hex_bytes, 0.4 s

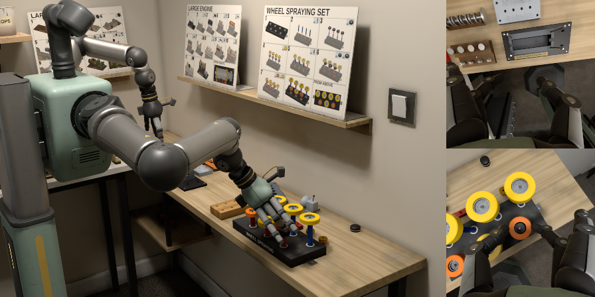R 126 615 1255, 58 81 3, 8 -2 -100, 37, tips 0 -29 145, 23 91 138, 0 26 147, -23 93 137. L -274 545 1884, 12 99 5, 32 1 -95, 55, tips 0 37 145, 23 -101 131, 0 -36 147, -23 -103 129. Base. Camera 718, -2 31 95, 100 5 0

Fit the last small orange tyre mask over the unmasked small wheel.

7F57EF809800800800D1A8008008008008008008008008008008008008008008008008008008EA800800800800800800800800800800800800800800800
